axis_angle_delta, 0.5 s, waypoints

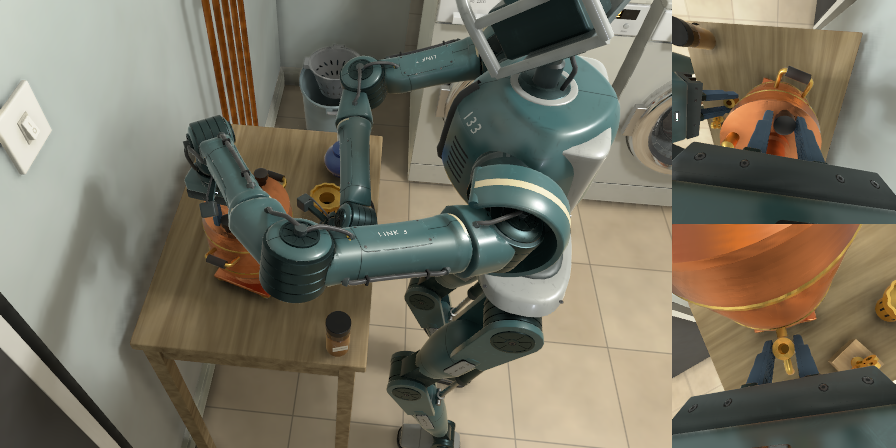R 391 137 109, 54 -8 -84, -15 -99 0, 27. L 513 184 243, 0 0 -100, 100 -1 0, 31. Base. Camera 160 772 1074, 15 -60 -79, -96 -26 2

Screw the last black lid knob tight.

right position: 0.0 0.0 0.1; rotation: 0.92 -0.39 0.10 0.4; gripper: 2.3
left rotation: 0.00 0.00 -1.00 2.0; gripper: 2.3
base: 0.0 0.0 0.0
